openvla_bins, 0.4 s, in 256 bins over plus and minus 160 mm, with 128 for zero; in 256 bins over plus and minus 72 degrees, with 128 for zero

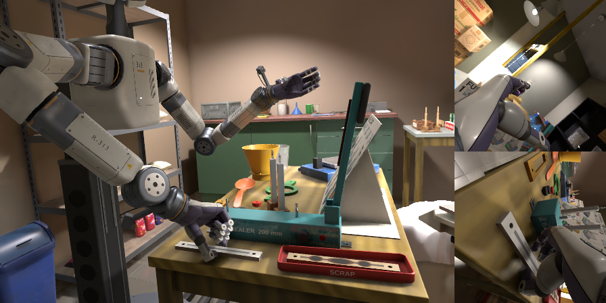R -10 216 676, 58 81 -9, 38 -17 91, 21, tips 16 21 106, 17 72 107, 7 44 74, -10 40 66, -21 39 60. L 216 -233 988, -7 4 -100, -96 27 8, 96, tips 15 12 123, 21 -106 124, 4 -106 125, -13 -107 122, -28 -104 102. Base. Camera 317, -6 -99 -16

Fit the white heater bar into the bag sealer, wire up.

128 128 128 128 128 128 35 129 132 128 129 122 128 128 128 128 128 128 128 128 128 128 128 128 128 128 128 128 255 128 128 128 128 128 128 128 128 128 128 128 128 128 128 128 128 128 128
